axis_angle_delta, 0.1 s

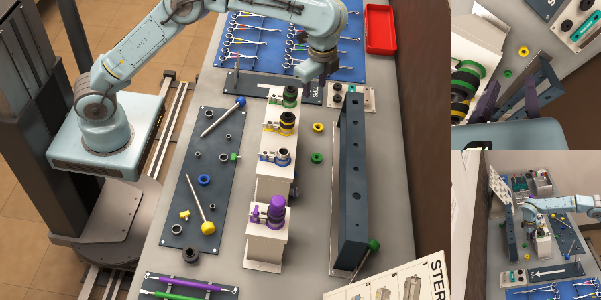R 682 51 154, 12 0 -99, 65 75 7, 45. Base. Camera 606 -826 917, -12 62 -77, 98 19 0

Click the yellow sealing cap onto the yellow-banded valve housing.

position: 0.6 0.3 -3.4; rotation: -0.12 0.00 0.99 20.7
base: 0.0 0.0 0.0
